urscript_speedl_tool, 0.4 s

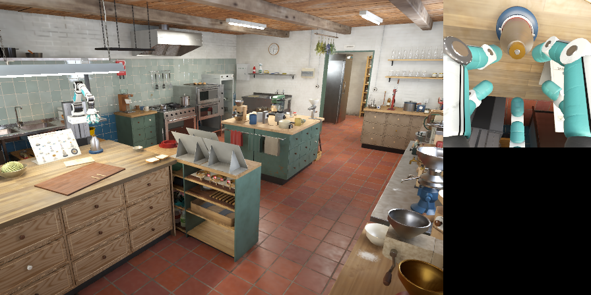R -1370 635 2982, -1 100 0, -100 0 -8, 65, tips 0 -41 146, 39 -13 146, 24 33 146, -24 33 146, -38 -13 147. Base. Camera 975, 0 30 96, 100 0 0

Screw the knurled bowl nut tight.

speedl(in_tool([0.000, 0.003, 0.000, 0.00, 0.00, 0.00]), a=5)
rq_move(149)
set_thumb([0.000, 0.000, 0.000])
set_index([0.000, 0.000, 0.000])
set_middle([0.000, 0.000, 0.000])
set_ring([0.000, 0.000, 0.000])
set_little([0.000, 0.000, 0.000])
set_base([0.000, 0.000, 0.000])
